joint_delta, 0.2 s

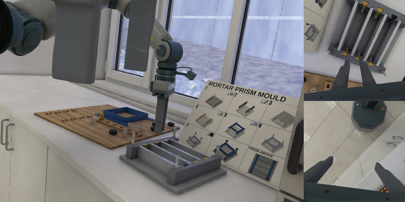R joints 116 38 -85 111 -63 101 -103, 496 -163 347, 0 0 -100, 0 100 0, 128. L joints -23 120 -1 120 -77 54 29, 445 490 100, 2 0 -100, -6 -100 0, 28. Torso joints 740. Base. Camera 575 -384 361, -19 96 -19, 97 21 13

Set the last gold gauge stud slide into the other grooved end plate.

R500500500499500501499500 L672482306528492499567500 B500500500
